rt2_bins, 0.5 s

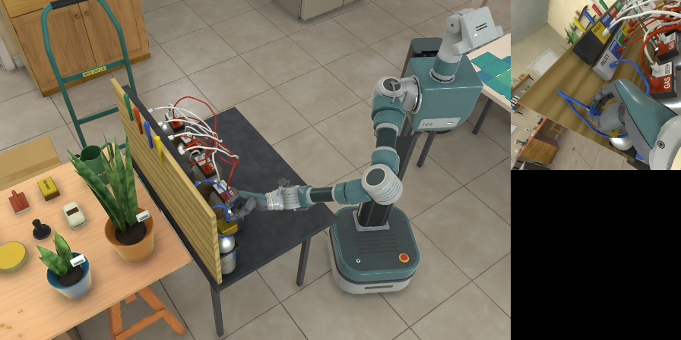R 339 -713 996, 68 -73 -9, -73 -68 -1, 11, tips 15 34 124, 24 59 125, 6 60 125, -10 41 58, -21 40 53. Base. Camera 1258 -706 2334, -64 5 -77, 7 100 1

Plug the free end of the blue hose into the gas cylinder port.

0 128 127 134 128 128 128 255 128 128 128 128 128 128 128 128 128 128 130 126 128 129 127 128 128 128
